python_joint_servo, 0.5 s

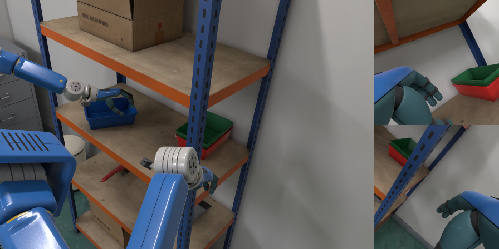R joints -27 77 38 133 -107 73 -152, 407 -404 244, 0 0 -100, 100 0 0, 96, tips 15 -12 123, 21 106 124, 4 106 125. L joints 63 70 -85 100 -38 -15 145, 666 174 151, 40 -47 -79, -83 20 -53, 36, tips 15 -21 124, 21 -73 126, 4 -72 125. Torso joints 772. Base. Camera -70 -726 857, 66 51 -55, 65 -76 8
right.servo_j([-0.475, 1.335, 0.667, 2.319, -1.863, 1.270, -2.646])
right.gripper.move(0.096)
right.move_thumb(0.015, -0.012, 0.123)
right.move_index(0.021, 0.106, 0.124)
right.move_middle(0.004, 0.106, 0.125)
left.servo_j([1.094, 1.224, -1.488, 1.747, -0.659, -0.259, 2.528])
left.gripper.move(0.036)
left.move_thumb(0.015, -0.021, 0.124)
left.move_index(0.021, -0.073, 0.126)
left.move_middle(0.004, -0.072, 0.125)
torso.move(0.772)
base.move(0.000, 0.000, 0.000)

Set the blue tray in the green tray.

right.servo_j([-0.475, 1.336, 0.666, 2.319, -1.865, 1.269, -2.645])
left.servo_j([0.424, 1.204, -0.634, 1.633, -0.890, 0.300, 2.384])
left.gripper.move(0.037)
left.move_thumb(0.015, -0.021, 0.125)
